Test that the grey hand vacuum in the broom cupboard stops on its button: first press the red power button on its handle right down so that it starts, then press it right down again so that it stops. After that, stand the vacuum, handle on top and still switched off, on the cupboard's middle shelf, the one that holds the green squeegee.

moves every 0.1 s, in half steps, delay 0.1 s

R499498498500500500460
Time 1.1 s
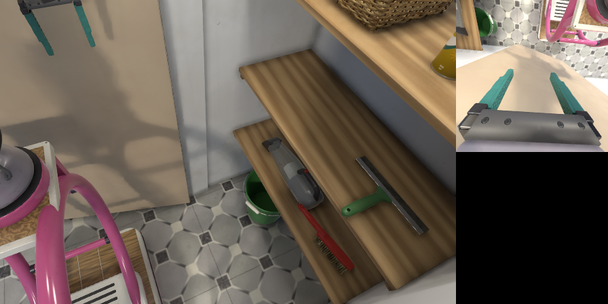C555 R410602396500600500409500459080e382483321

R514502491502502499460
R534508482503504497460
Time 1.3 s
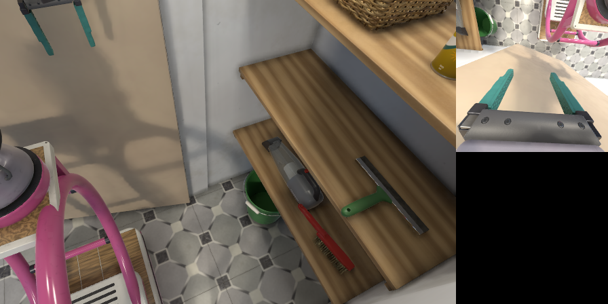C555 R410602396500600500409500459080e382483321

R559516473504506494500
R579522466506508492460
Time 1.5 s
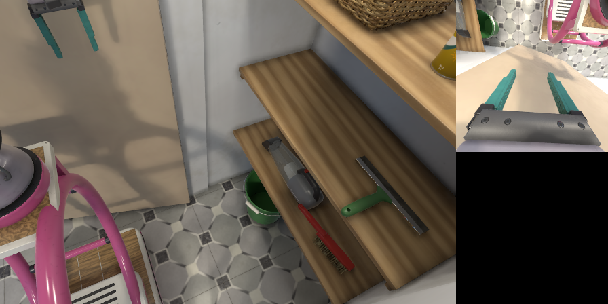C555 R415604394501600501408502460053e382483321

R593526462505508490460
R598528458506508487500
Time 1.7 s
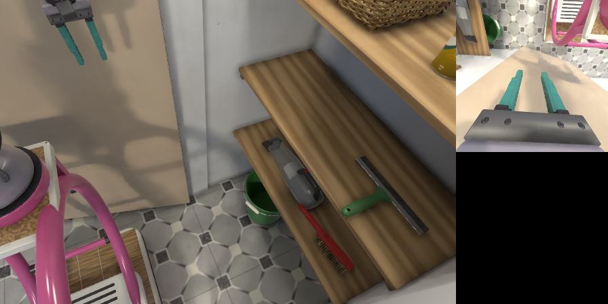C555 R425606390504600503407505463037e383483321

R598532460506506485500
R599534462506506485500
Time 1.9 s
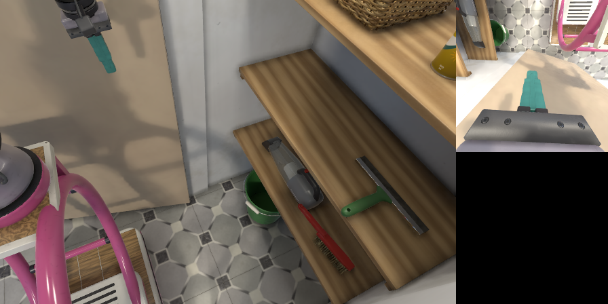C555 R435610385509599505406510466000e385483323

R600538464505506484500
R600540464504504482500
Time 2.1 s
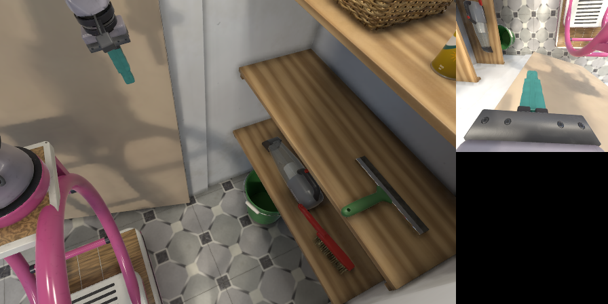C555 R443613382512599507406514468000e388483327

R601542467504502480500
R600544470504502480500
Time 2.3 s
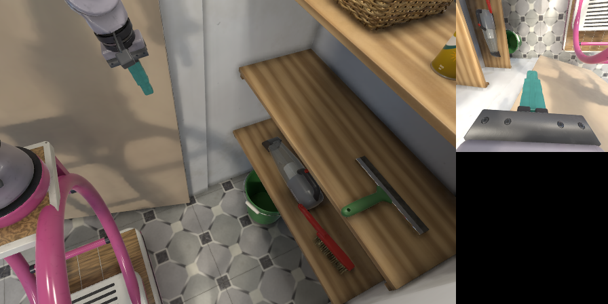C555 R454618379519598508407520469000e392483332

R598548471504500480500
R598550472503498478500
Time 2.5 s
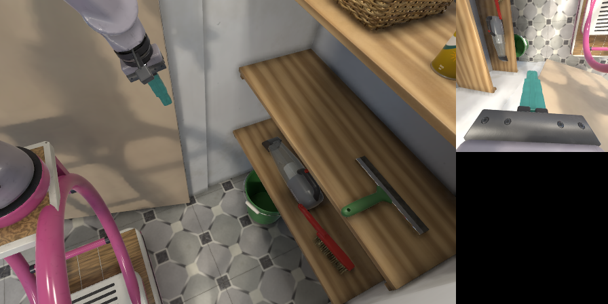C555 R468624375527596509409528470000e398485338

R599552474502498476500
R597554479504498475500
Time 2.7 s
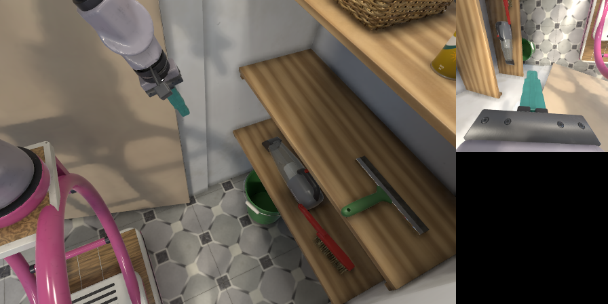C555 R476629372532594510411534470000e406487344

R593556483504496473500
R592558485504494473500
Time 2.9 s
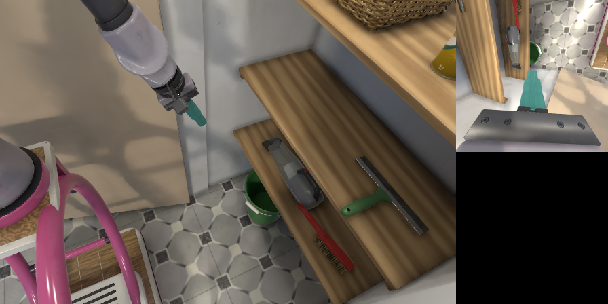C555 R489636369542590511415544470000e416492349

R587558489504494475500
R581556489504494475500
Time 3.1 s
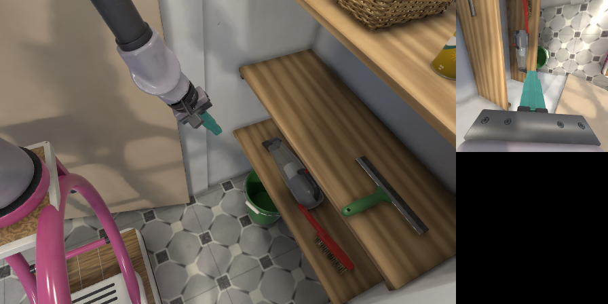C555 R497641368548587513419550469000e426497355

R563544493504494480500
R545532495503496484500
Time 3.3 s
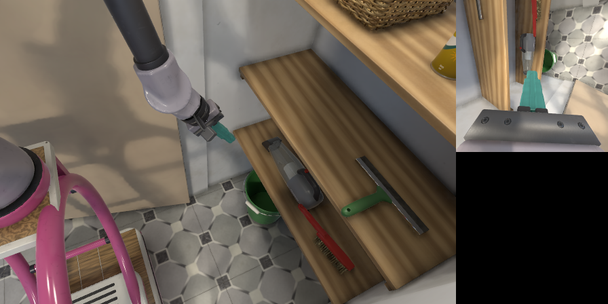C555 R507649367557581515426558467000e436504360

R527518497503498490500
hold
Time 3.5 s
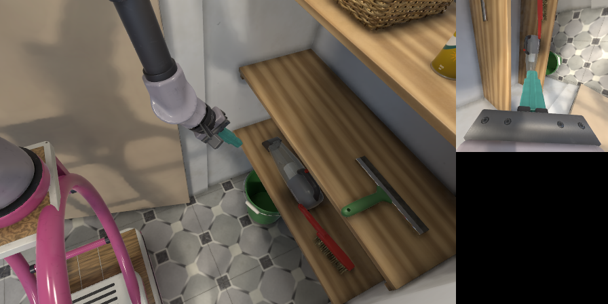C555 R512652367560578517429562467000e442510363

hold
hold
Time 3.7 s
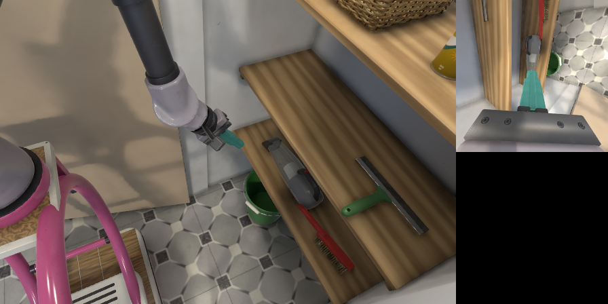C555 R512653367561578517429562467000e443511363

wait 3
R497496499
hold
hold
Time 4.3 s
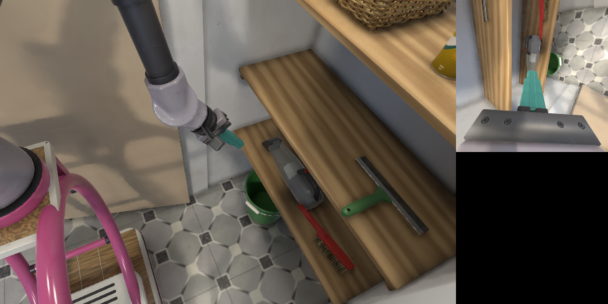C555 R512652367561578517429562467000e443511363

R502500499499500498500
R516516503502498495500
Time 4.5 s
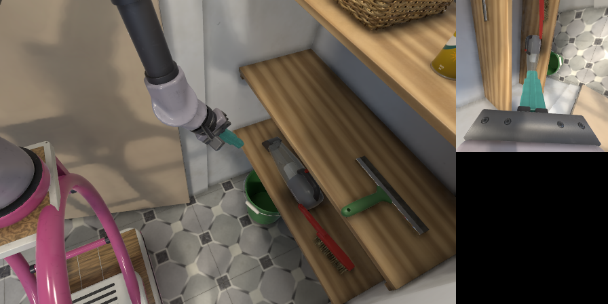C555 R512652367561578517429563467000e443511363

R532534508506496492500
R551552512509496489500
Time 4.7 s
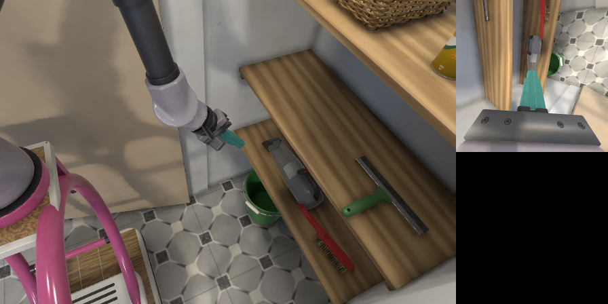C555 R514654367562577518431564467000e445513364

R560564515512496485500
R568572519513496483500
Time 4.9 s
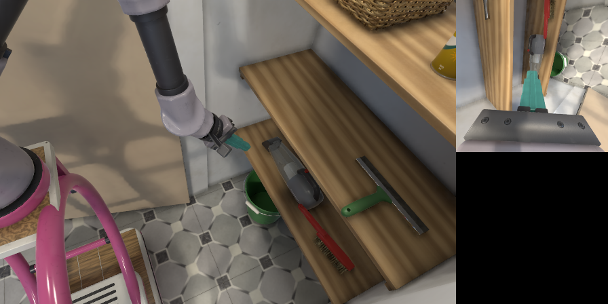C555 R519660369564574521434567468000e452520366

R570576520512494481500
R570576520512494479500
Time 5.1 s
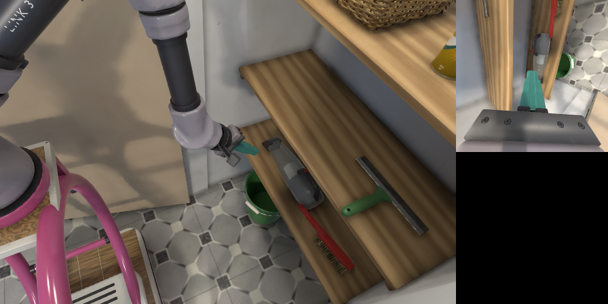C555 R527668371568568525438573470000e460531368

R569574521514496478500
R569574521516496478500e562622489
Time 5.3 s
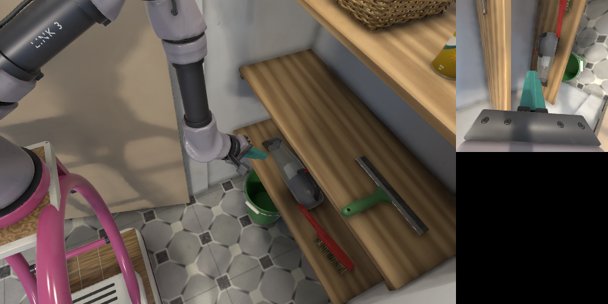C555 R535677373573562530445578472000e468543369

R570574520515496476500e557626482
R570574520514498474500e549632481
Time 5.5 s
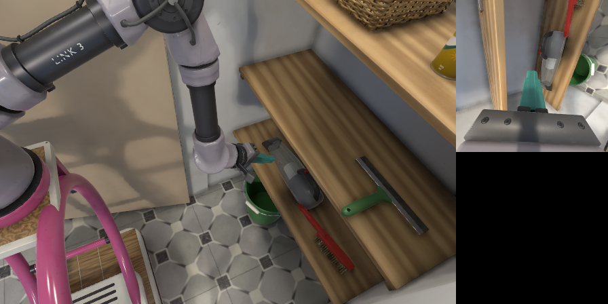C555 R542685376577555534451584475000e474556368

R569574523516498473500e539638478
R567574523516500471500e529644475
